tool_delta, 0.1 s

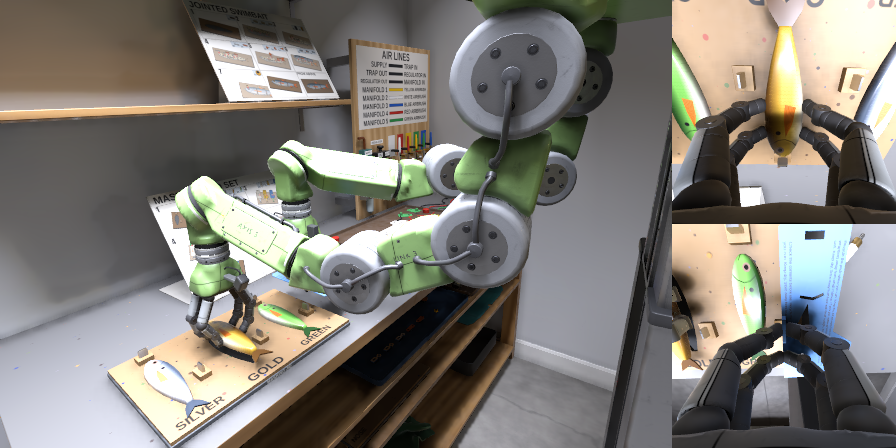R -91 349 729, 0 100 1, 67 0 74, 0, tips 18 -6 146, 18 7 146, -18 4 145, -18 -5 145. L -237 392 623, 0 100 0, -66 -1 -75, 36, tips 19 26 146, 18 -27 146, -18 -27 146, -18 26 146. Base. Camera 439, -2 29 96, 100 6 0

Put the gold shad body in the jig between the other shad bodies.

R500500500t500521488i500470481m500472482r500528482 L500500506500500500485t500478492i500532487m500532487r500469488 B500500500
